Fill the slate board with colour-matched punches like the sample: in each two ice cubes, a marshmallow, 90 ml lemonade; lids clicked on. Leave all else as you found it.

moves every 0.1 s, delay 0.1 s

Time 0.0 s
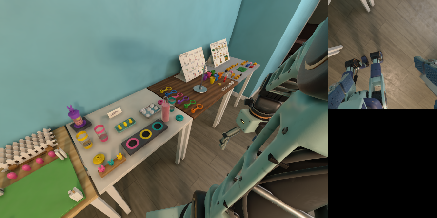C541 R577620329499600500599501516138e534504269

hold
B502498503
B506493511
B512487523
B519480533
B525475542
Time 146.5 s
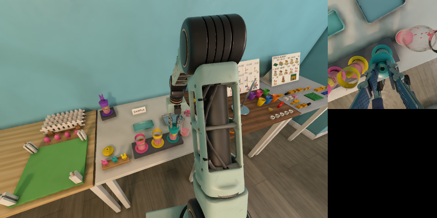C541 R515646381500600500598500518022e520519315

R500513499
R500512499
R500508499
R500502499
R500497499
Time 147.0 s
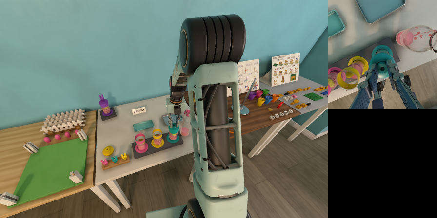C541 R515646382499600501598500518022e520519315

R500493499
R500492500
hold
hold
hold
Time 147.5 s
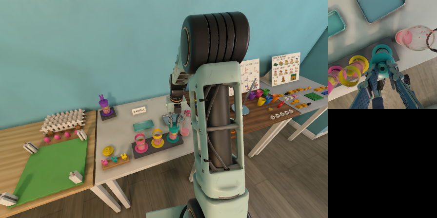C541 R515644381499600500598500518022e520519313

hold
hold
hold
hold
hold
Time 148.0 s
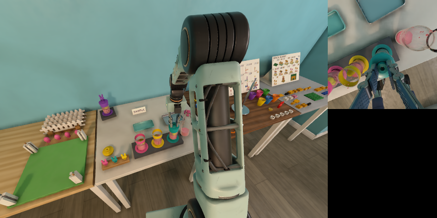C542 R515644381500600500598500518022e520519313

R500504500
R500508500
R500507500
hold
hold
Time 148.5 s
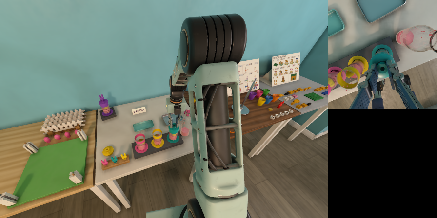C541 R515646381499600500598500518022e520519315

R500501500499500499518
hold
R500501500500500500500
hold
R500501500
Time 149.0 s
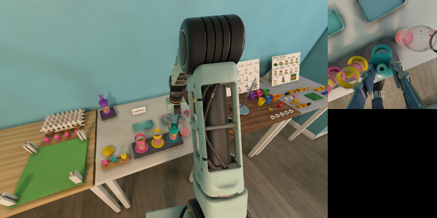C541 R515646381500600500598500518040e520520315

hold
hold
hold
hold
R500489502500500500515
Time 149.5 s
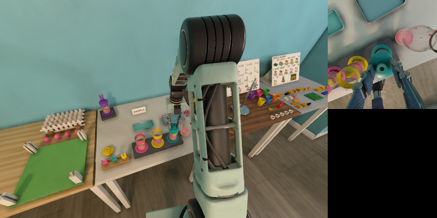C541 R515646381500600500598500518040e520519315

R500477507
R500472522501500500500
R500476538501501500500
R500485550501502500500
R500491555502503500500
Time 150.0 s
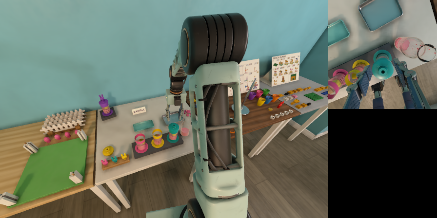C541 R515636390500600501598500518055e520520315

R501495555503503500500
R504496555503502500500
R516497551503502501500
R530498544504502501500
R544499533504502500500
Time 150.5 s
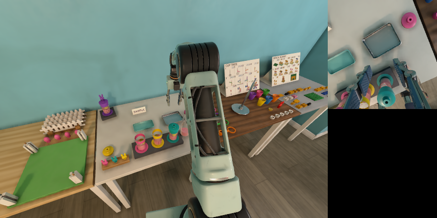C542 R520632421500600504599500513055e523539335

R549504524504502500500
R547517522503503500500
R539528523503503500500
R528540525503502500500
R519545526503502500500
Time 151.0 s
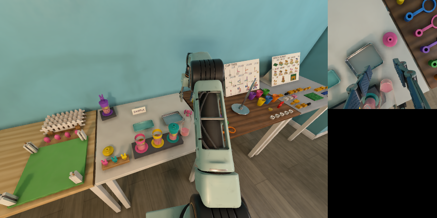C541 R541638434500600509600500508055e532549343

R513547526503502500500
R511545524503502500500
R509536519503502500500
R506525514
R502513508
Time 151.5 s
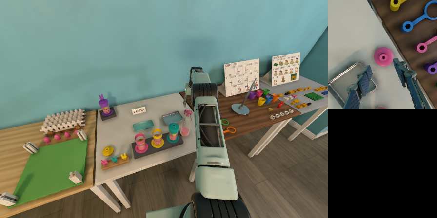C542 R549661446499599512600500505055e538574352

R501505503501500500500
hold
hold
hold
hold
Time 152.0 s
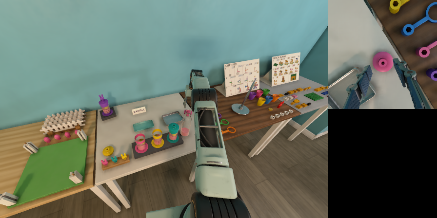C541 R550664448499599514600500504055e538579353

hold
R499508501501500500485
R499517502
R499523502501500500500
R500522502
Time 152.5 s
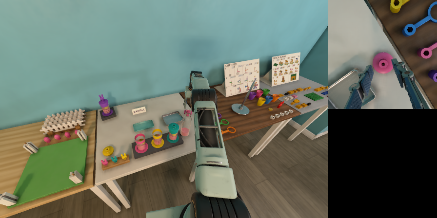C541 R550668449499599514600500505043e538581354

R500520501501500500500
R500515501
R500509500
hold
hold
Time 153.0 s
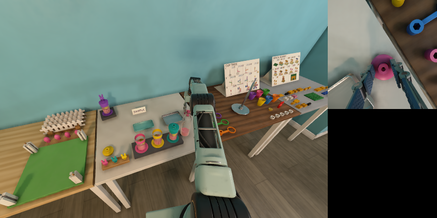C542 R549677449499599516600500504040e538586354

hold
R500500500500500500472
hold
hold
hold
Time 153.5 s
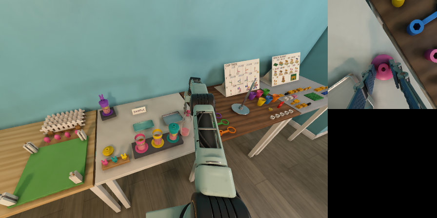C541 R549677449499599516600500504030e538586354

hold
hold
hold
hold
hold
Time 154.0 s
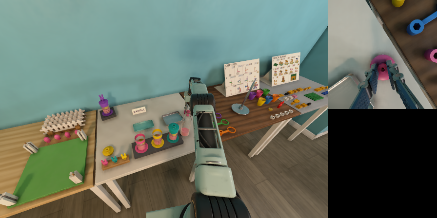C541 R549677449499599516600500504022e538586354

hold
hold
hold
R500498500
R500488500
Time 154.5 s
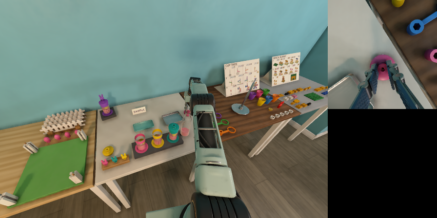C541 R549677449499599516600500504022e538586354

R500476500
R500464500
R500459499
R498456498
R495456494
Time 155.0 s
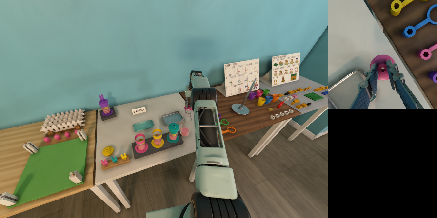C541 R549663449499599516600500504022e538577353

R487459486500499500500
R478466478500497500500
R469477470499496500500e479448478
R465488464499495500500e478453476
R462495461499494500500e480458474
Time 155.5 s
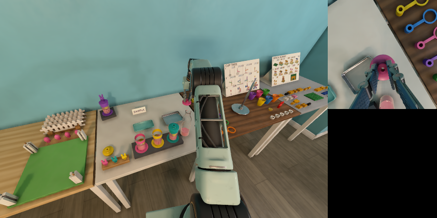C541 R540644440499599516600500508022e532552345

R462497460499494500500e482465475
R462498461499494500500
R462499461498494500500
R461498461499494501500
R461498461499494501500
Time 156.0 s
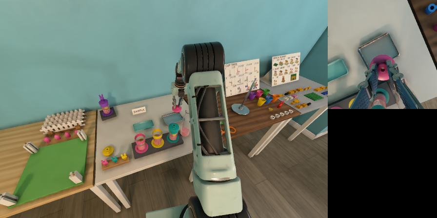C541 R520642419497599516598499519022e522533330

R462498461499494500500
R462498461499494500500
R463498462499494500500
R462498462499494500500
R461498462499494500500
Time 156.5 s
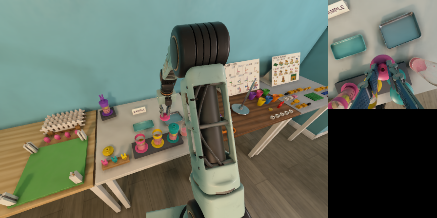C541 R499641398495599515595500530022e515522317

R462498461499494500500
R461498461500493501500
R462498461500493501500
R463498463499494500500
R464498465499495500500
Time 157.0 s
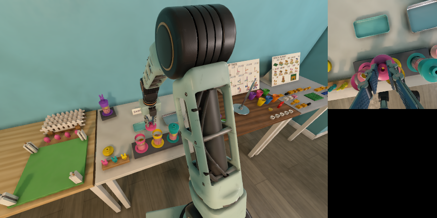C541 R479640377493599515591500541022e510515304

R471499472500496500500
R481500480500497500500
R491499490
hold
R500500500
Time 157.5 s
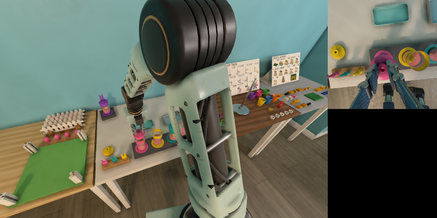C541 R466639364493599515588499547022e507513298

hold
hold
hold
hold
hold
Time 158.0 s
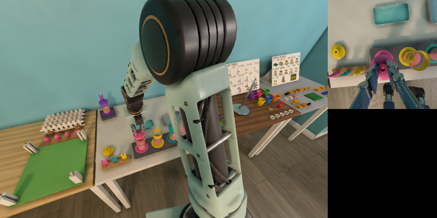C541 R466639364493599514588500547022e507513298

hold
hold
hold
hold
R501507500
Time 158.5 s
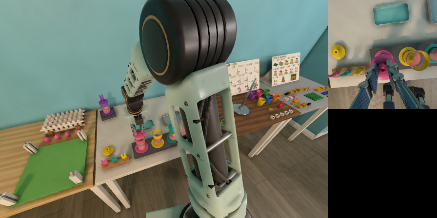C541 R466639364493599514588500547022e507513298

R501514499
R500515499
R500511500
R500510500
R500510500
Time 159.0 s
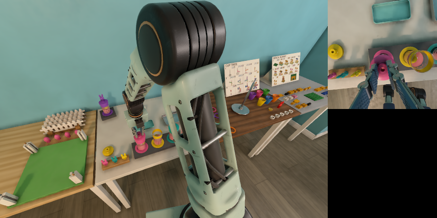C541 R466645363493599514588500547022e505515301

R500511500
R500514500
hold
hold
R500508499
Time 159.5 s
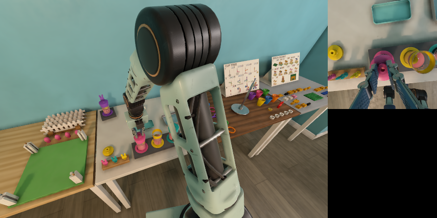C541 R466646364492599515588500547022e504516302

R501503499
R500498500499499500500
R500494500
R500493500
hold
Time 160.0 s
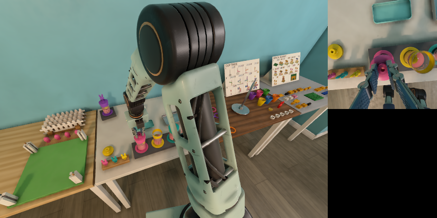C542 R466644363492599514588500548022e506515300

hold
hold
hold
hold
hold
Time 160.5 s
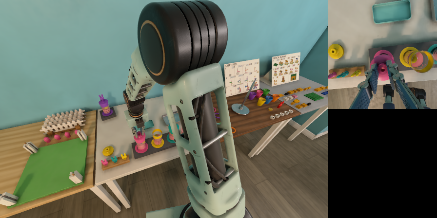C541 R466644363492599514588500548022e506515300

R500499500
hold
R500501500
R500505500
R500508500
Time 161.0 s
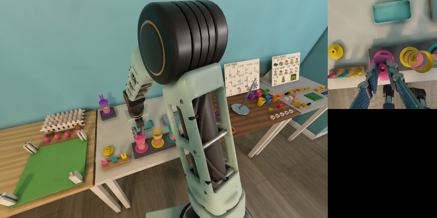C541 R466644364492599514588500548022e505515301

hold
hold
hold
R500502500500500500518
hold
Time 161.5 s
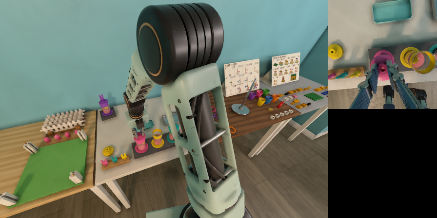C541 R466646364492599514588500548022e505515301

hold
hold
hold
hold
hold
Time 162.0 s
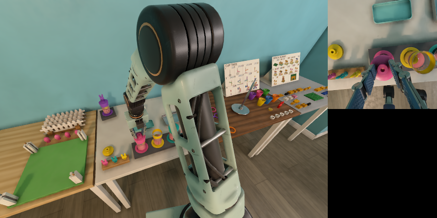C541 R466646364492599514588500548039e505515301

hold
R499491499500500499515
R496479499
R486470499500499500500
R476469498499498500500
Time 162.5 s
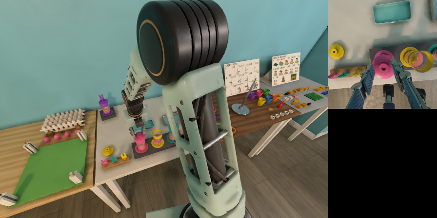C542 R465641363493599514588500548046e506514299

R462478498498497499500
R452490497497496498500
R448498496497496497500
R447500496498495498500
R448502496498495499500
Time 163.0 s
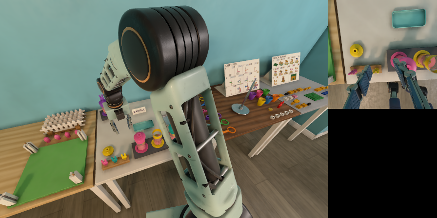C542 R445632362495599510585499553055e499517299

R448505496497495499500
R452515496497495498500
R459526497498495499500
R471538497498496499500
R483546499498496499500
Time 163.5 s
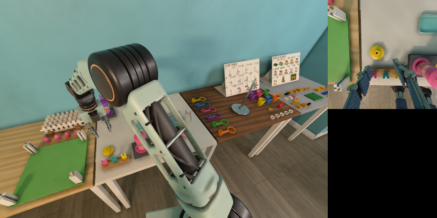C541 R419638360498600505580499560055e482530307

R493549500498495500500
R499548500498495500500
R501537500498497500500
R500525500499498500500
R501513500
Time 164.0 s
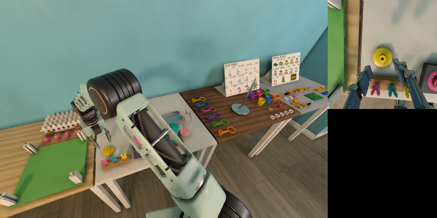C542 R414661359500600500575500566055e473545315

hold
R500500500
hold
hold
hold
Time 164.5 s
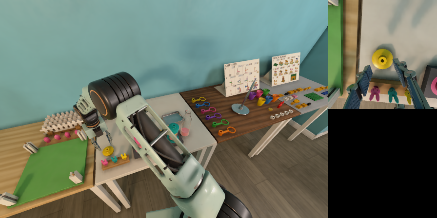C541 R414665359500600500574500567055e472546316

hold
R500508500500495500485
R500516500500490500500
R500522501500490500500
R500523501500491500500
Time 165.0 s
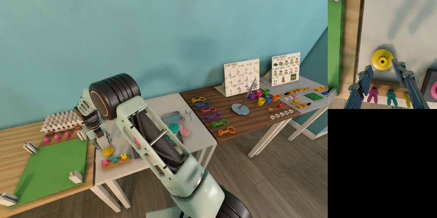C541 R414668359500600500569500572045e472548317

R500521500
R500516500
R500509500
hold
hold
